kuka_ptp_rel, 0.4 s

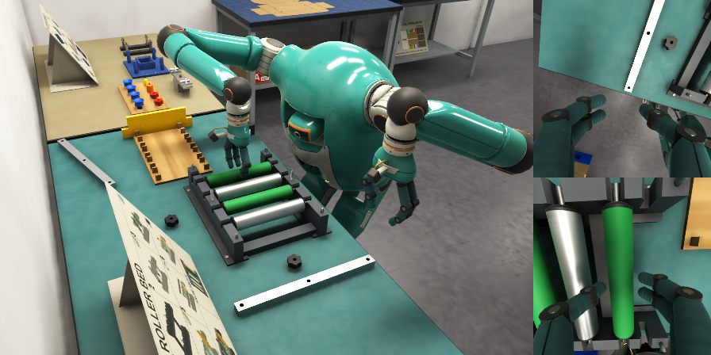R joints 127 48 -86 119 -78 79 21, 380 -20 77, 0 0 -100, -25 -97 0, 43, tips 0 -31 145, 12 30 146, -12 30 146. L joints 2 96 52 115 -72 113 -57, 344 437 191, 1 0 -100, 0 -100 0, 46, tips 0 33 146, 12 -30 147, -12 -30 147. Torso joints 390. Base. Camera 1018 825 765, -55 -62 -56, -76 65 2

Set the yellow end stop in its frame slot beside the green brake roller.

R: PTP_REL {A1 2.26, A2 12.03, A3 2.47, A4 4.89, A5 5.46, A6 3.42, A7 -6.27}
R: GRIP(32.0)
R: SET_thumb({thumb_x 0.0, thumb_y 6.5, thumb_z 0.0})
R: SET_index({index_x 0.0, index_y -6.9, index_z 0.0})
R: SET_middle({middle_x 0.0, middle_y -7.7, middle_z 0.0})
L: PTP_REL {A1 0.14, A2 0.06, A3 0.25, A4 -0.11, A5 0.13, A6 0.22, A7 0.04}
SET_torso({t1 -1.3})
